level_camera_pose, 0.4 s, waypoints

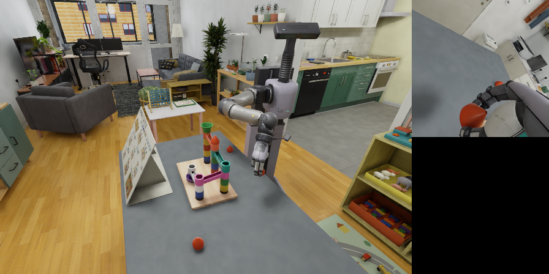R 213 504 615, 0 100 -1, -47 0 -88, 31, tips 13 15 104, 20 59 105, 6 58 105, -8 36 48. Base. Camera 636, 0 49 87, 100 0 0
R553626404500600499453500412031t500500500i500500500m500500500r500500500 B500500500

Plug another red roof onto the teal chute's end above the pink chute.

R529612405500600499453500412016t501518496i499491498m500490497
